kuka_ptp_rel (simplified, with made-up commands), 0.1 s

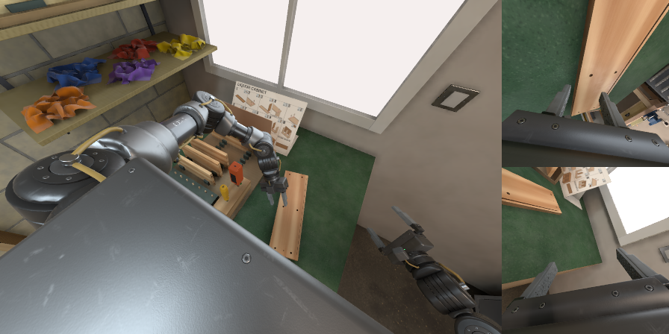R joints 19 59 -60 114 7 -12 -21, 509 -243 185, 74 57 -35, 47 -6 88, 110. L joints 69 27 -113 86 -38 15 158, 425 101 56, -28 -51 -81, 25 -85 45, 54. Torso joints 882. Base. Head 34 55. Camera 110 40 767, 47 32 -82, 56 -83 0

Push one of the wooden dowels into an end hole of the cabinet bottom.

R: PTP_REL {A1 0.03, A2 0.01, A3 0.01, A4 -0.08, A5 -0.05, A6 0.08, A7 0.07}
L: PTP_REL {A1 3.35, A2 0.78, A3 -1.02, A4 2.09, A5 -0.32, A6 0.96, A7 -0.67}
L: GRIP(21.8)
